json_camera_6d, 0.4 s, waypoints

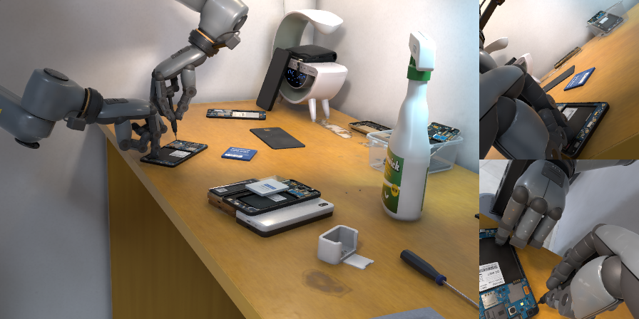R -130 -92 1218, -3 94 33, -97 4 -22, 0, tips 17 38 123, 24 53 124, 6 56 124, -14 43 56. L -156 -17 1146, 39 77 50, -79 56 -24, 0, tips 23 -44 81, 23 -40 120, 6 -44 75, -13 -40 67. Base. Camera 377, 4 -95 -32
{"right": {"position": [-0.130, -0.092, 1.218], "rotation": [0.223, 0.327, -0.918, -0.974, 0.044, -0.221], "gripper": 0.000, "thumb": [0.017, 0.038, 0.123], "index": [0.024, 0.053, 0.124], "middle": [0.006, 0.056, 0.124], "ring": [-0.014, 0.043, 0.056]}, "left": {"position": [-0.156, -0.017, 1.146], "rotation": [0.467, 0.299, -0.832, -0.791, 0.561, -0.242], "gripper": 0.000, "thumb": [0.023, -0.044, 0.081], "index": [0.023, -0.040, 0.120], "middle": [0.006, -0.044, 0.075], "ring": [-0.013, -0.040, 0.067]}, "base": [0.000, 0.000, 0.000]}

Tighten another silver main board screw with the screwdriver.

{"right": {"position": [-0.129, -0.088, 1.219], "rotation": [0.222, 0.331, -0.917, -0.974, 0.040, -0.221], "gripper": 0.000, "thumb": [0.018, 0.060, 0.114], "index": [0.024, 0.047, 0.122], "middle": [0.006, 0.038, 0.114], "ring": [-0.013, 0.042, 0.056]}, "left": {"position": [-0.156, -0.011, 1.150], "rotation": [0.463, 0.307, -0.832, -0.800, 0.549, -0.242], "gripper": 0.000, "thumb": [0.024, -0.043, 0.081], "index": [0.023, -0.036, 0.119], "middle": [0.006, -0.044, 0.076], "ring": [-0.013, -0.040, 0.067]}, "base": [0.000, 0.000, 0.000]}
